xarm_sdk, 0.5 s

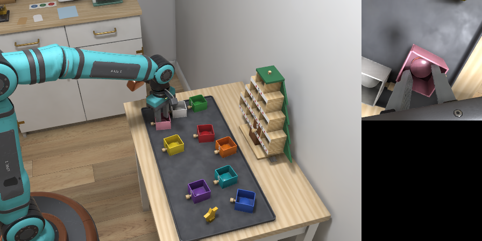R 611 251 45, 0 0 -100, -79 -62 0, 31. Camera 487 -849 1050, 13 72 -68, 98 -18 -1
arm.set_servo_cartesian([611.5, 250.5, 44.9, 180.0, -0.3, -51.9])
arm.set_gripper_position(236)

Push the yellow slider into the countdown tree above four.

arm.set_servo_cartesian([607.7, 221.3, 102.0, 179.8, 7.2, -73.4])
arm.set_gripper_position(182)
